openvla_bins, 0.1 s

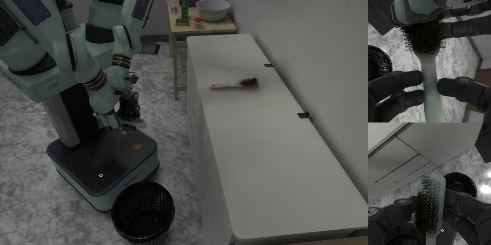R -165 -9 770, 32 53 79, -39 83 -40, 27, tips 0 -25 177, 15 24 178, -15 24 178. L -244 -9 819, -18 98 -2, -50 -10 -86, 16, tips 0 21 158, 15 -17 160, -15 -17 160. Camera 1394, 0 -73 -69

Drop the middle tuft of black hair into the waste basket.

128 129 127 132 128 125 21 128 128 128 128 128 128 128 128 128 128 128 128 128 128 128 3 128 128 128 128 128 128 128 128 128
